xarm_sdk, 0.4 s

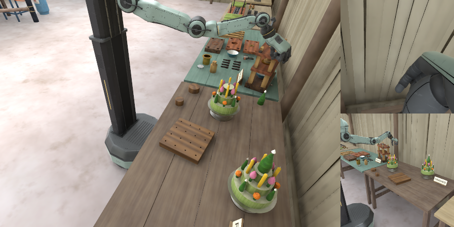R 929 267 338, 15 34 -93, 92 -38 0, 28, tips 19 24 149, 20 89 150, 8 52 90, -14 48 80. Base. Camera 864 -994 847, -34 67 -66, 88 47 2
arm.set_servo_cartesian([928.9, 266.7, 338.0, 179.8, -22.0, 67.5])
arm.set_gripper_position(207)
arm.move_thumb(19.2, 23.5, 149.0)
arm.move_index(19.7, 88.8, 149.9)
arm.move_middle(7.9, 52.4, 89.7)
arm.move_ring(-13.6, 48.2, 79.5)
base.move(0.0, 0.0, 0.0)

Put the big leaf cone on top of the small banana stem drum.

arm.set_servo_cartesian([928.7, 266.1, 297.3, 179.9, -21.9, 67.5])
arm.set_gripper_position(205)
arm.move_thumb(19.3, 23.3, 149.0)
arm.move_index(19.5, 88.8, 149.9)
arm.move_middle(8.3, 52.2, 89.7)
arm.move_ring(-13.6, 48.2, 79.6)
